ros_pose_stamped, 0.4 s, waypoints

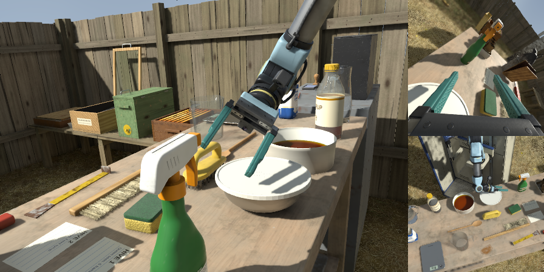R 547 -367 140, 66 61 -44, 73 -41 54, 80. Camera 687 107 328, -19 -94 -29, -97 22 -7
pose: {position: {x: 0.5475, y: -0.3668, z: 0.1398}, orientation: {x: -0.651, y: -0.545, z: -0.529, w: 0.024}}
gripper: {position: 0.0800}

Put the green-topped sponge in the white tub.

pose: {position: {x: 0.6464, y: -0.4301, z: 0.1199}, orientation: {x: -0.763, y: -0.450, z: -0.433, w: 0.168}}
